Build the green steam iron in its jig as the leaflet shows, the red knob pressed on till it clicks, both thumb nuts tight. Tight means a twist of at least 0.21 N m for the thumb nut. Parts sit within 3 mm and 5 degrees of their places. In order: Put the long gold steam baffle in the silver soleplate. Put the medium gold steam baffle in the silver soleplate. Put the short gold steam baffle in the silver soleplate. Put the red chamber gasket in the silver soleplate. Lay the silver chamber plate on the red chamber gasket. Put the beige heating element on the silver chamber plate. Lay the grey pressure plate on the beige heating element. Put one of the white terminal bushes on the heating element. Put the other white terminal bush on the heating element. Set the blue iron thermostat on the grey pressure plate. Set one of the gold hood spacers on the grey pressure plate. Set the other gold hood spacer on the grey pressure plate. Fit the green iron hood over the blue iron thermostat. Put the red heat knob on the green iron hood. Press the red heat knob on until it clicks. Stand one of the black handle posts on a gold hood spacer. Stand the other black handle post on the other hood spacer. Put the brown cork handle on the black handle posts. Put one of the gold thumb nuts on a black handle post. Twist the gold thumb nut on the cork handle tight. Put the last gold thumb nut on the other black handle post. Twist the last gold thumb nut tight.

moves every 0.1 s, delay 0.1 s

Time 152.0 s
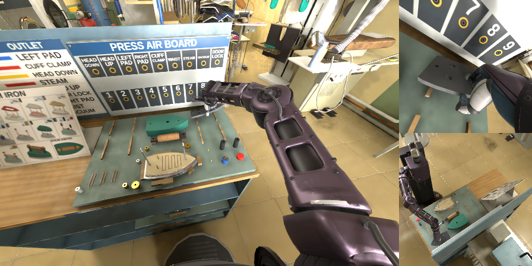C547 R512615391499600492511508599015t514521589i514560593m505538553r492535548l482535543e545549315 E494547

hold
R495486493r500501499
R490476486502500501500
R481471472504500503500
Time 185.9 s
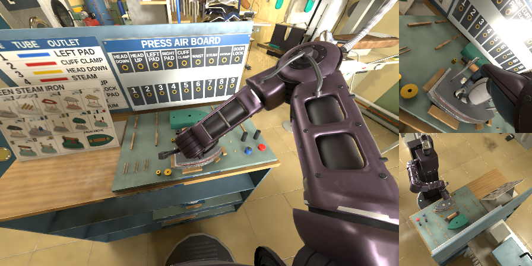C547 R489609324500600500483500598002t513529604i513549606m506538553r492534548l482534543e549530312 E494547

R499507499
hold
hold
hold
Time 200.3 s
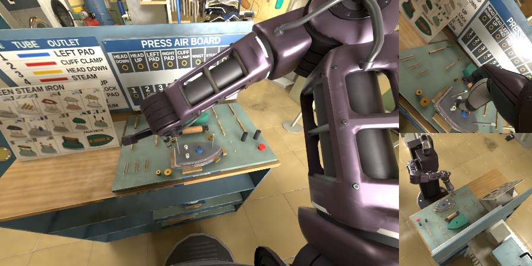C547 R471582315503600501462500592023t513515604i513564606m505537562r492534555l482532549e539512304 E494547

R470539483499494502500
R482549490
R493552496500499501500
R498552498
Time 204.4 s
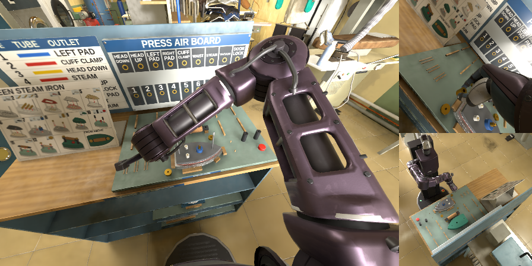C547 R467593315500600500461500592002t513529604i513550605m505537554r492534548l482533543e537523310 E494547

R530465529500515500500e527467484
R530470530500515499500e524472484
R524480523500512499500e518481487
R515493514500507500500m500500499r499501499l500501499e508488492
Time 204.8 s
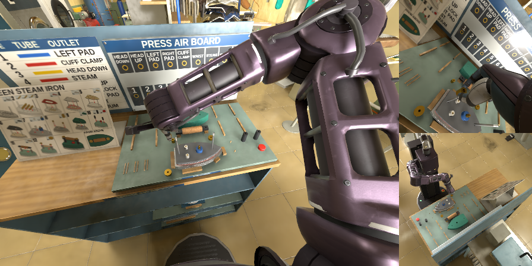C547 R478581326500600500479500598003t513529604i513550605m506538553r492535548l482534543e547512304 E494547

R506502506500503500500e501494496
hold
hold
hold
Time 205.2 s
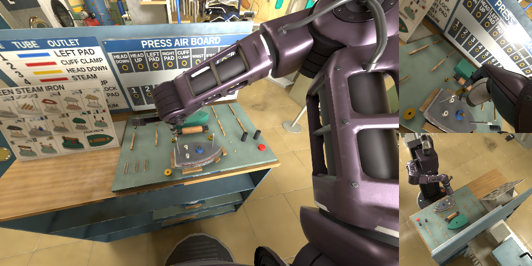C547 R480582328500600500482500598003t513529604i513550605m506538552r491536547l482535543e547511303 E494547

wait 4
R499505499
R499510499501501500500
R500509499
hold
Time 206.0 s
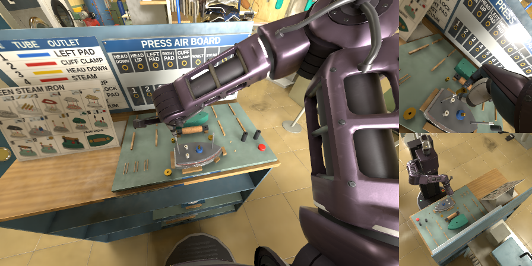C547 R480584328500600500482500598003t513529604i513550605m506538552r491536547l482535543e546512304 E494547

hold
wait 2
R498500499
hold
R498500499499499499500
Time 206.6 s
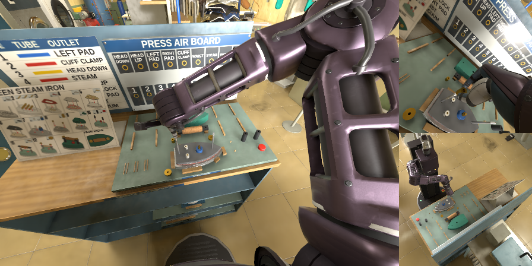C547 R480585328500600500483500598003t513529604i513550605m506538552r491536547l482535543e546512304 E494547

hold
R499500498500500500500
hold
hold
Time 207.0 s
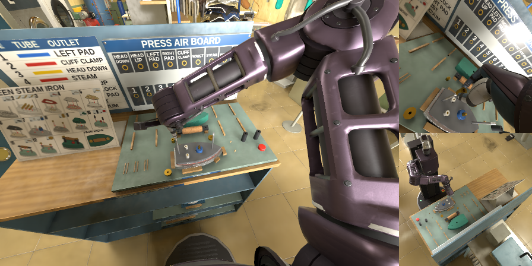C547 R480585328500600500482500598003t513529604i513550605m506538552r491536547l482535543e546512304 E494547

hold
R499502499
R499505499
R499507499
R499507499
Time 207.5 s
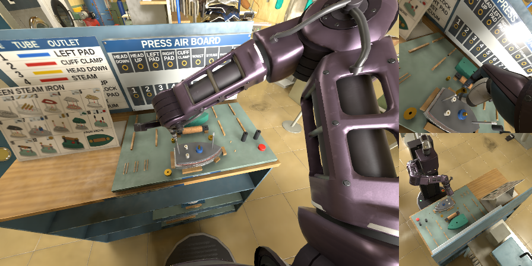C547 R480586328500600500482500598003t513529604i513550605m506538552r491536547l482535543e546513305 E494547

hold
hold
hold
hold
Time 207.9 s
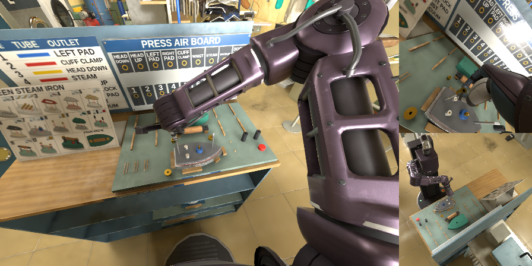C547 R480588328500600500482500598003t513529604i513550605m506538552r491536547l482535543e545514305 E494547

hold
R500507500499500506500
R501514500498500512500
R503521500497500517500
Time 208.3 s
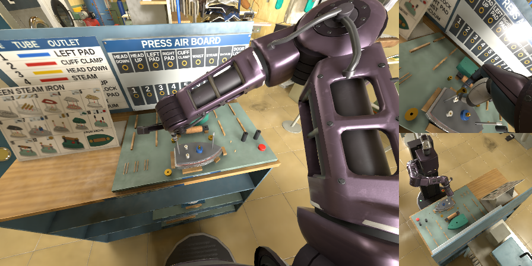C547 R480590328493600499482500598003t513528604i513550605m506538552r491536547l482535543e549517307 E494547

R503524500496500518500
R502524500496500519500
R502524499497500519500
R501528499498500513500
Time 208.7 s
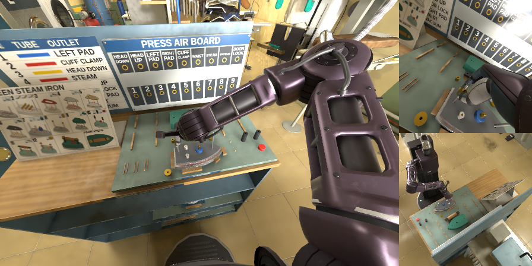C547 R480599328468595494482500598003t513528604i513550605m506538552r491536547l482535543e561531310 E494547

R500531499499500506500e506530506
R499527499
R499519498
R499509498
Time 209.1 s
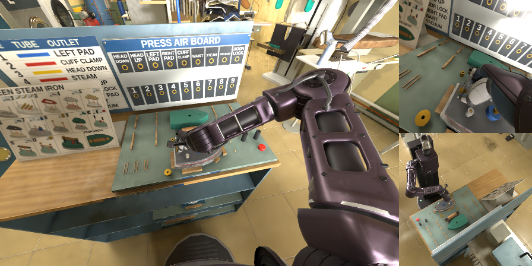C547 R480609328463593493482500598003t513528604i513550605m506538552r491536547l482535543e562540312 E494547

hold
hold
R499500499t501513496i502487496
R499501499t501505499i501496499
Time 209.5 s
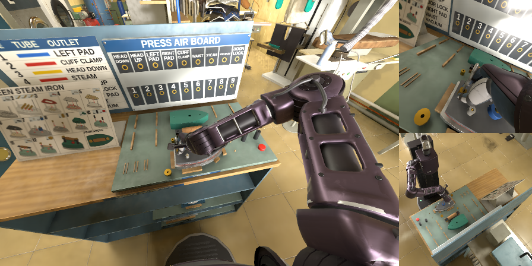C547 R480610328463593493482500598003t513528604i513550605m506538552r491536547l482535543e562541312 E494547

Rt500499500i500501500
R499497499t501497500i500503500
R499487499t500495500i499504500
R499476499t500493500i499506500m500499504r500499504l500499503
